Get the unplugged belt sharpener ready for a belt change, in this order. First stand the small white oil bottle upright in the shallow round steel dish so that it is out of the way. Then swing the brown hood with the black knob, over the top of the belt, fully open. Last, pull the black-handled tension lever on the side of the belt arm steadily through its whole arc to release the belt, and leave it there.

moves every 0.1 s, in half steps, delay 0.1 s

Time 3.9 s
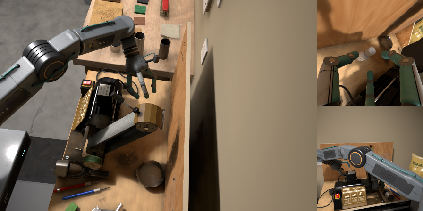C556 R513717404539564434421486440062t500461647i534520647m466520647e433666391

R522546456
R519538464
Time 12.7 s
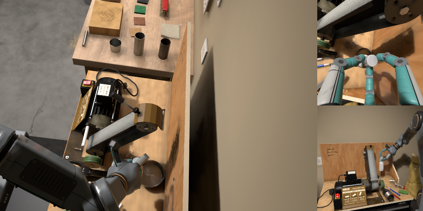C556 R508699324532572561593488465028t500479646i522512646m483508646e420623309

R557570540
R537552541
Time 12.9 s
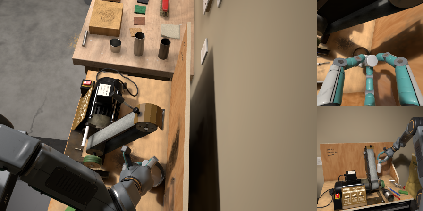C556 R515706326530572563594488469028t500479646i522512646m483508646e428629308

R522536535
R509522521t499510496
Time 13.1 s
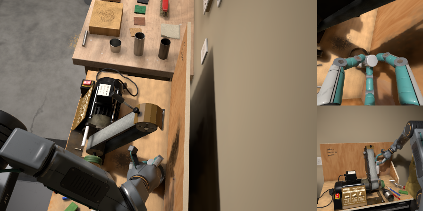C556 R519711329529572563595488470028t500479646i522512646m483508646e432632309

hold
hold
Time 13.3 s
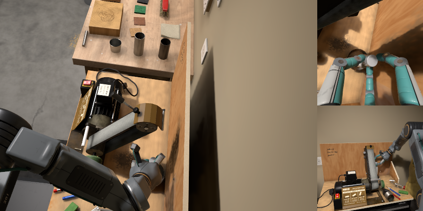C556 R520713332529572563595487470028t500479646i522512646m483508646e434633310

hold
hold
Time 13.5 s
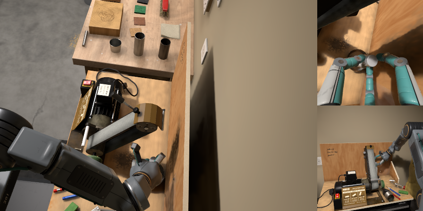C556 R520713332530572563595487470028t500479646i522512646m483508646e434633310

hold
hold
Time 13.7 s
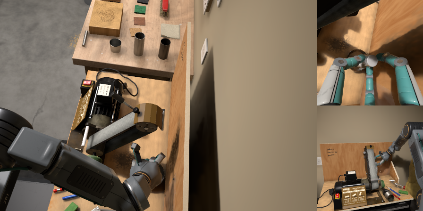C556 R520713332530572563595487470028t500479646i522512646m483508646e434633310

R498500502
hold
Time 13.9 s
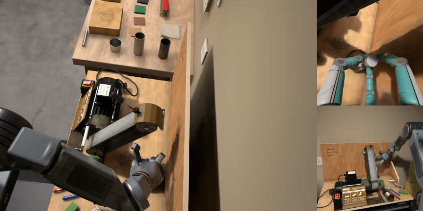C556 R520713332530572563594487470028t500479646i522512646m483508646e434633310

hold
hold
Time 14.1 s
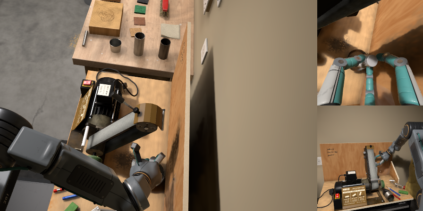C556 R520713332530572563594487470028t500479646i522512646m483508646e434633310

R503516504500498502500
R505530509
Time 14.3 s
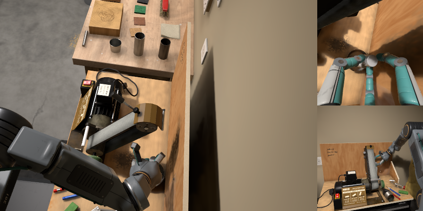C556 R520713332530572563594487470028t500479646i522512646m483508646e434633310

R507546511501498504500
R507550509
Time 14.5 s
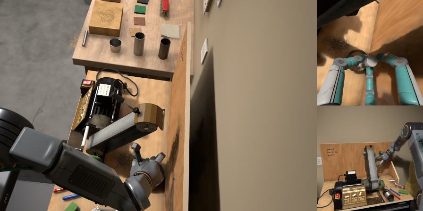C556 R521715333529572563595488470028t500479646i522512646m483508646e435634310

R503546506
R501538504t499507497i497496498m506494496
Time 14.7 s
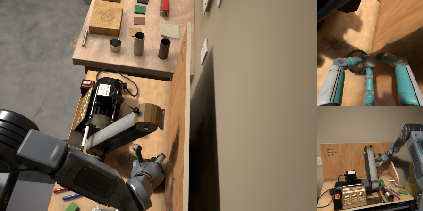C556 R521719334528572563595489471028t500479646i522512646m483508646e437636310

R500524502t500502499i499499499m502498499
R498514500t500499500i501501500m499501500
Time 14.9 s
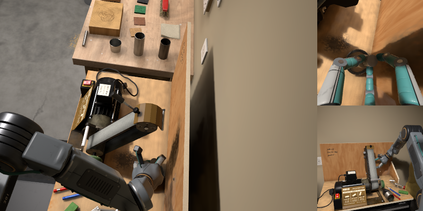C556 R522722334528572564595489471028t500479646i522512646m483509646e438638310

Rt500497500i503502500m497502500
Rt500495500i505503500m496502500
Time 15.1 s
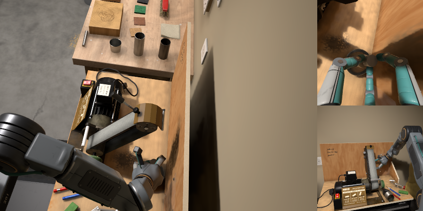C556 R522724334528572564595489471029t500477646i522512646m482509646e439639310

Rt500488500i510506501m487507500
Rt500490500i508505501m490506500
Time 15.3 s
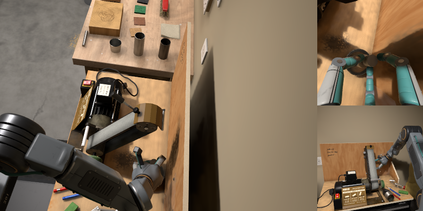C556 R522724334528572564595489471034t500475646i524514646m481510646e439639310

Rt500494500i505503500
Ri499500500
